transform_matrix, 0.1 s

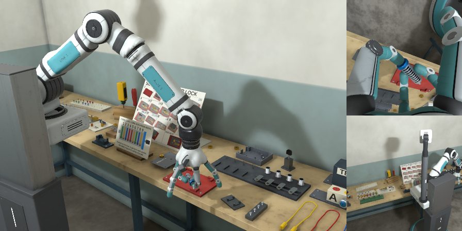R 180 -558 95, 0 0 -100, 66 75 0, 28, tips 0 -15 131, 88 -29 145, 15 20 132, -15 20 132, -88 -29 145. Base. Camera -734 -1103 750, 78 52 -35, 54 -84 -5
matrix: -0.754 0.656 0.003 0.180 0.656 0.754 0.003 -0.558 0.000 0.004 -1.000 0.095; gripper: 0.028; thumb: 0.000 -0.015 0.131; index: 0.088 -0.029 0.145; middle: 0.015 0.020 0.132; ring: -0.015 0.020 0.132; little: -0.088 -0.029 0.145
base: 0.000 0.000 0.000

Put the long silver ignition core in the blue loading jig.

matrix: -0.848 0.530 0.002 0.173 0.530 0.848 0.004 -0.551 0.001 0.005 -1.000 0.095; gripper: 0.013; thumb: 0.000 -0.014 0.130; index: 0.089 -0.030 0.145; middle: 0.009 0.019 0.130; ring: -0.009 0.019 0.129; little: -0.089 -0.030 0.145
